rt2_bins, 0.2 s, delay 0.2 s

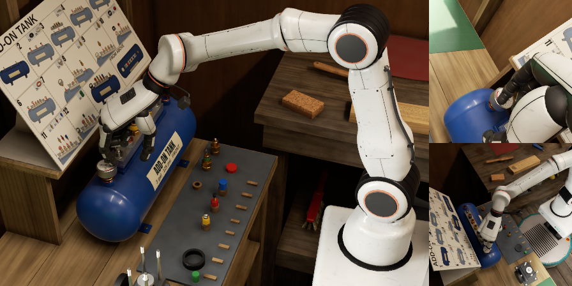R 664 -21 258, 1 0 -100, 87 49 1, 32, tips 21 28 176, 21 101 177, 9 62 105, -14 57 94, -30 55 85. Base. Camera 187 1088 1263, 18 -76 -63, -97 -24 1

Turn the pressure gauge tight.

0 138 128 128 128 128 128 190 128 128 128 128 130 128 128 128 128 128 128 128 128 128 128 128 128 128
